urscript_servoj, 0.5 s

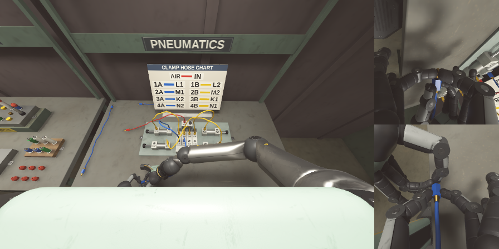R joints 43 10 -100 96 -30 -21 153, 227 227 87, -18 68 -71, 97 -2 -26, 8, tips 0 -14 144, 23 83 143, 0 12 145, -23 84 142. L joints 31 77 -124 125 34 -22 -91, 221 255 67, 45 -36 -82, 89 28 36, 0, tips 0 11 129, 23 -79 145, 0 -7 132, -23 -78 145. Torso joints 924. Base. Head 0 57. Camera 123 3 817, 54 0 -84, 0 -100 0
servoj([0.7427, 0.1786, -1.7416, 1.6723, -0.5290, -0.3662, 2.6748]) # right
rq_move(239) # right
set_thumb([0.000, -0.014, 0.144]) # right
set_index([0.023, 0.083, 0.143]) # right
set_middle([0.000, 0.012, 0.145]) # right
set_ring([-0.023, 0.084, 0.142]) # right
servoj([0.5389, 1.3413, -2.1560, 2.1825, 0.5938, -0.3817, -1.5895]) # left
rq_move(255) # left
set_thumb([0.000, 0.011, 0.129]) # left
set_index([0.023, -0.079, 0.145]) # left
set_middle([0.000, -0.007, 0.132]) # left
set_ring([-0.023, -0.078, 0.145]) # left
set_torso([0.924])
set_base([0.000, 0.000, 0.0000])
set_head([-0.0003, 0.9988])

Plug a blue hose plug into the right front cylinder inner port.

servoj([0.7435, 0.1800, -1.7412, 1.6744, -0.5298, -0.3654, 2.6754]) # right
rq_move(255) # right
set_thumb([0.000, 0.013, 0.129]) # right
set_index([0.023, 0.079, 0.145]) # right
set_middle([0.000, -0.027, 0.118]) # right
set_ring([-0.023, 0.078, 0.145]) # right
servoj([0.5388, 1.3411, -2.1559, 2.1809, 0.5940, -0.3797, -1.5892]) # left
rq_move(220) # left
set_thumb([0.000, 0.020, 0.129]) # left
set_index([0.023, -0.091, 0.138]) # left
set_middle([0.000, -0.016, 0.131]) # left
set_ring([-0.023, -0.091, 0.138]) # left
set_base([0.000, 0.000, 0.0002])
